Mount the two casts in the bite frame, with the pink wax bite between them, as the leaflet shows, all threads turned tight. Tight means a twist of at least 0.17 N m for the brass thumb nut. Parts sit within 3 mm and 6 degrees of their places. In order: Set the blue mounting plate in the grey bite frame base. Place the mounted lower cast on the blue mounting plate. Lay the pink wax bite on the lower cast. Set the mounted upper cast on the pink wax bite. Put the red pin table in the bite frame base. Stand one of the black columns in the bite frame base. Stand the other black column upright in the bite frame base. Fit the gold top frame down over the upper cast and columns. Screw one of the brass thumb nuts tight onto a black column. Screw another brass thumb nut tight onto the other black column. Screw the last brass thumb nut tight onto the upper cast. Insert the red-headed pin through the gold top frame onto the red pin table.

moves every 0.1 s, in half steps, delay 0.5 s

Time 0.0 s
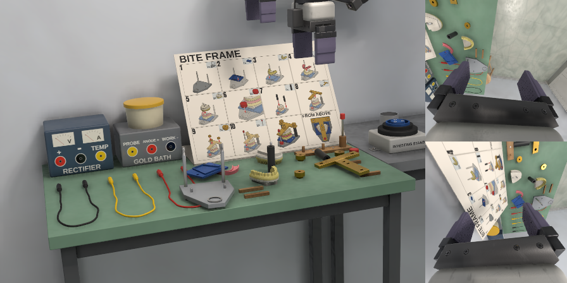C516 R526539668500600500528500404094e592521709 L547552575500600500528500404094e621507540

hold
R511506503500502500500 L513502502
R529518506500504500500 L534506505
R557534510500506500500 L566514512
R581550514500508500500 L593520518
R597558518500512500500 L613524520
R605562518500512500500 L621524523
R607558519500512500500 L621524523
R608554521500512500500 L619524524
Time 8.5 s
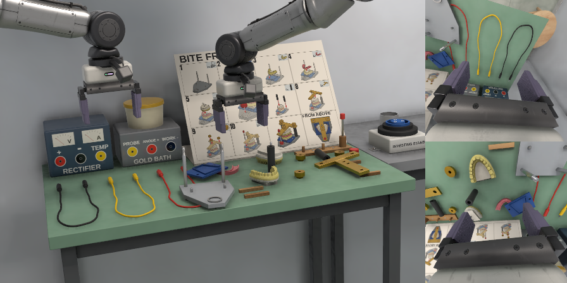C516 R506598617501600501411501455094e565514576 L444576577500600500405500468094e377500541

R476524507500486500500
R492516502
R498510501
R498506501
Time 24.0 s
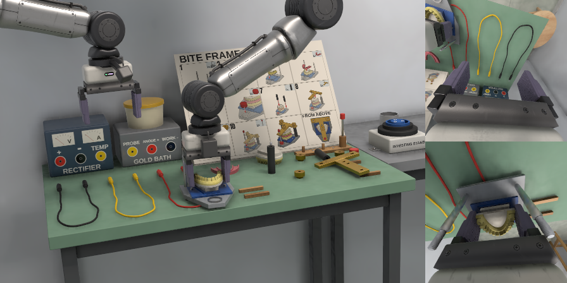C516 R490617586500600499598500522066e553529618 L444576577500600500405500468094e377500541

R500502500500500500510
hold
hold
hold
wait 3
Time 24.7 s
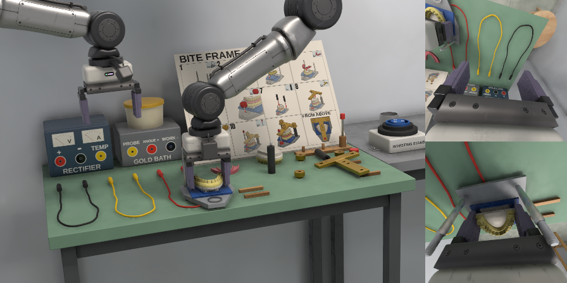C516 R490618586500600499598501522066e553529618 L444576577500600500405500468094e377500541

hold
R500476500
R500450500
R501422502
R500408504499504498509
R503416517499520498500
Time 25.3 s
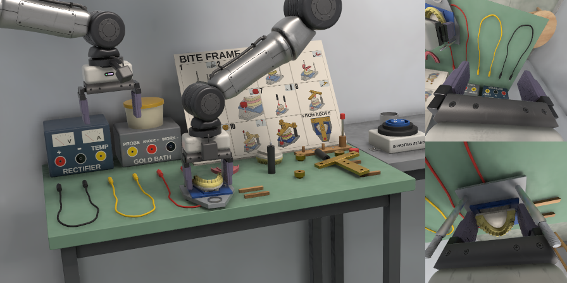C516 R490618586500600499598500522076e553529618 L444576577500600500405500468094e377500541

R506436529502540499500
R508460533502566499500
R508480533502586499500
R508492537502594499500
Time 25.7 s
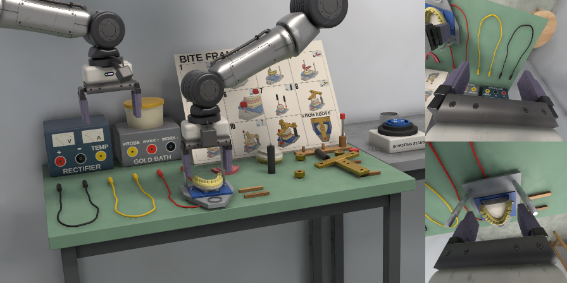C516 R490605586500600499598500521076e559528620 L444576577500600500405500468094e377500541

R510498543500594500500e525488464
R509500546500594500500e520488464
R509500546502594499500e515490458
R508500544502594499500
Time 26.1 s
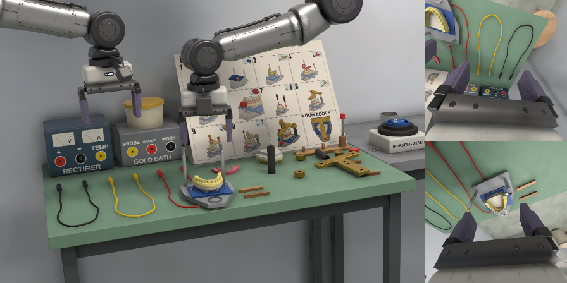C516 R491593592500600499599500485085e567526616 L444576577500600500405500468094e377500541

R508500544502594499500
R509500546500594500500
R509502546500594500500
R509502546502594499500
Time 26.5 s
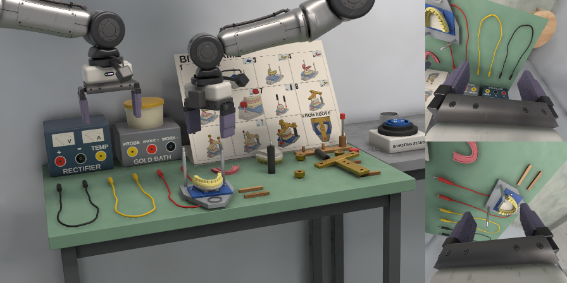C516 R493593601500600499566499425085e572523607 L444576577500600500405500468094e377500541

R508500544502594499500
R508502544502594499500
R508504544502594499500
R508506540502594499500
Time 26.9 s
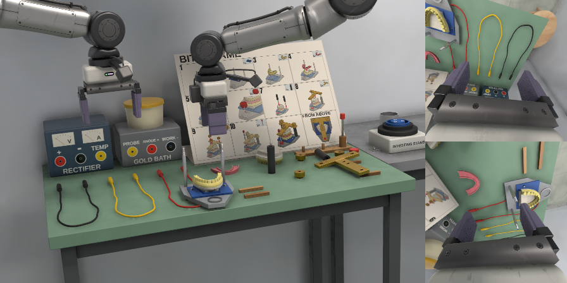C516 R495593611500600499502499400085e572521597 L444576577500600500405500468094e377500541

R507512535500590500500
R507528535500578500500
R506546534502560499500
R505570523502534499500
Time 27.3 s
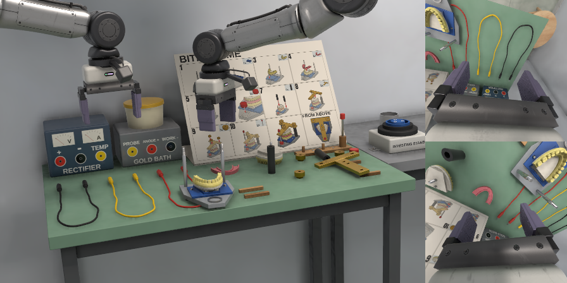C516 R497594621500600500437500422085e565519586 L444576577500600500405500468094e377500541

R502584511
R500572504
R501550502
R502528499
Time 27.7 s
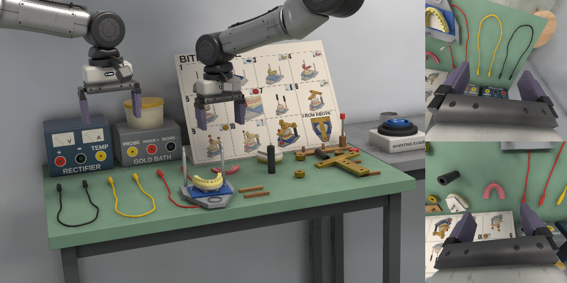C516 R499598628500600499404500473085e554519580 L444576577500600500405500468094e377500540

R500514500
R500506500
R500504500
hold
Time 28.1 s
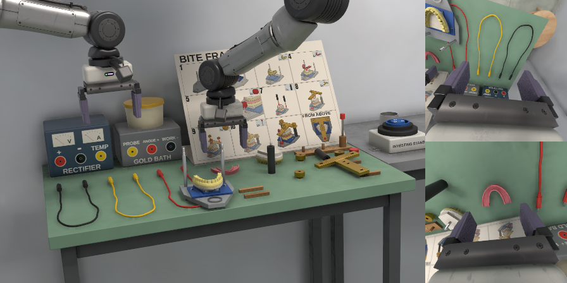C516 R499613631501600500402500483085e550522586 L444576577500600500405500468094e377500540

hold
hold
R500512500
R499524503
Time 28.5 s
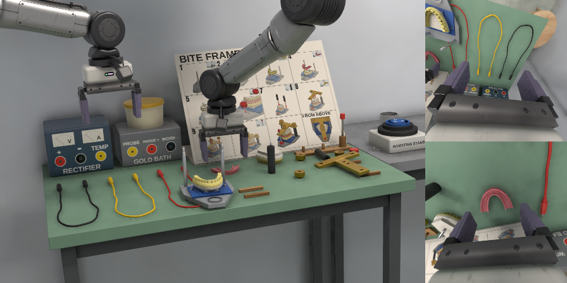C516 R499616631500600500402500482085e549523587 L444576577500600500405500468094e377500541

R499528503
R498524501501502502500
R500520500
R500516500500500500500
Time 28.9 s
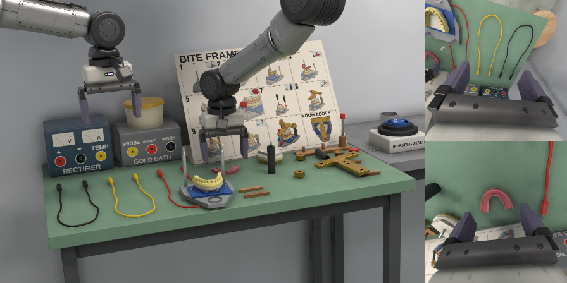C516 R499618631501600500402500482085e549523587 L444576577500600500405500468094e377500541

R500510500
hold
hold
R501500502500500500482
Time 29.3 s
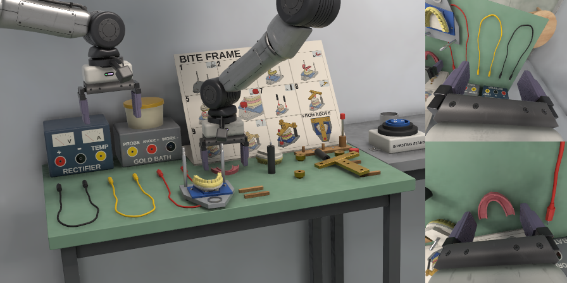C516 R499623631500600500401500483085e547524590 L444576577500600500405500468094e377500541

hold
hold
hold
hold
hold
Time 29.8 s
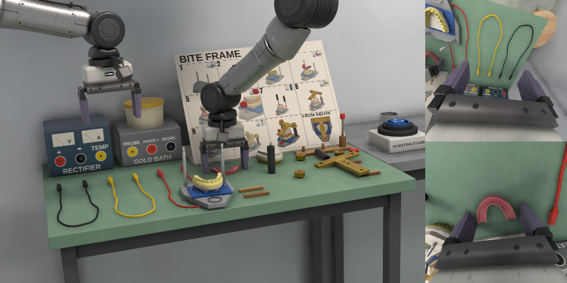C516 R499624631500600500401500483085e546524591 L444576577500600500405500468094e377500541

hold
R500500500500500500496
hold
hold
R500478500
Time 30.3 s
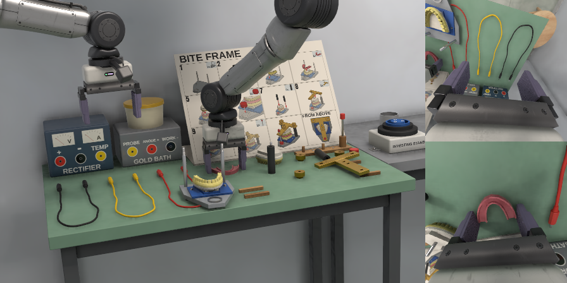C516 R499624631500600500401500483070e546525591 L444576577500600500405500468094e377500541

R499454498e521490480
R500430496
R499414494
R494410475
R492418451500498500500
R485438425500496500500
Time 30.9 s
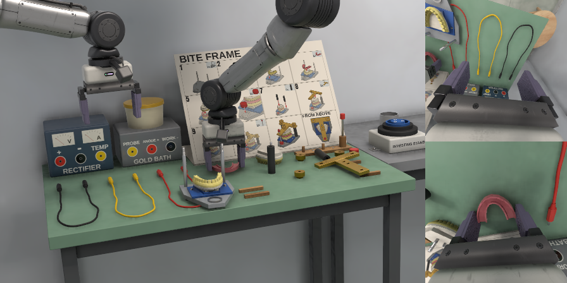C516 R499620631500600500401500483069e548523589 L444576577500600500405500468094e377500541

R482456408
R478466399500496500500
R480470398
R480472398500496500500e503458447
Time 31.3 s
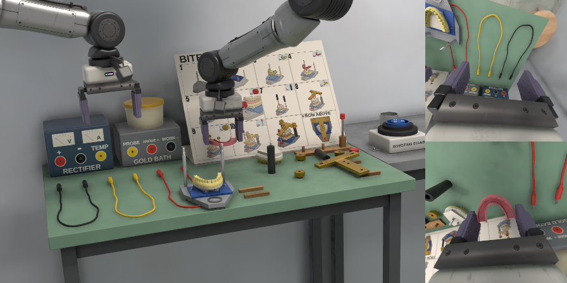C516 R498602626500600500402500482069e553518578 L444576577500600500405500468094e377500541

R480480402
R483514417500496500500
R486552438
R492574467
